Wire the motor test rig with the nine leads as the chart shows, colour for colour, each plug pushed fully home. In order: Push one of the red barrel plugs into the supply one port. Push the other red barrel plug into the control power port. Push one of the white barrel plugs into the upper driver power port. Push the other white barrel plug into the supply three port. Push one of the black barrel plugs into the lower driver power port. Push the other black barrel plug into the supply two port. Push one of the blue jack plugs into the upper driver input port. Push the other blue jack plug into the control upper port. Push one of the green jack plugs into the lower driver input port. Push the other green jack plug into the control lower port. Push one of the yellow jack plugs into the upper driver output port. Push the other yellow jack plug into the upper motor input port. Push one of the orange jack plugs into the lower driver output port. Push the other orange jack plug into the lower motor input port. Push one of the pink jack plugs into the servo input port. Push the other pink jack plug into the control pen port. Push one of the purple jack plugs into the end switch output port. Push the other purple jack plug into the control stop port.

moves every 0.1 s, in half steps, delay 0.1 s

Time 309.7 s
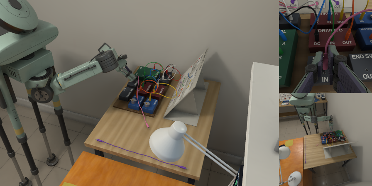C538 R489744602571561464457498410009e459677540

R482500511
R478502513
R482506511
R488510506
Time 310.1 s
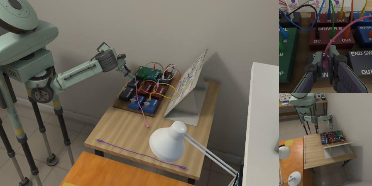C538 R487744604571561464457498410009e459677541

R494512504
R498514502
R500518500
R500520500
